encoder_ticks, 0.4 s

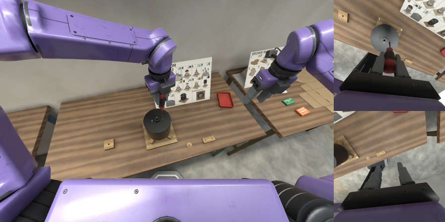R joints 111 79 91 118 52 138 -15, 406 -339 362, -1 0 -100, 7 -100 0, 46. L joints 145 14 53 104 117 81 67, 419 24 341, 1 1 -100, 48 -88 -1, 29. Torso joints 837. Base. Head 0 57. Camera 119 0 719, 54 0 -84, 0 -100 0
3311,2946,3087,3386,2640,3616,1873,46,3693,2204,2654,3234,3384,2966,2815,29,837,0,0,2048,2049,2701

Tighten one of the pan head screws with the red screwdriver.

3311,2944,3087,3384,2640,3616,1873,46,3631,2246,2711,3241,3294,3003,2114,0,837,0,0,2048,2049,2699
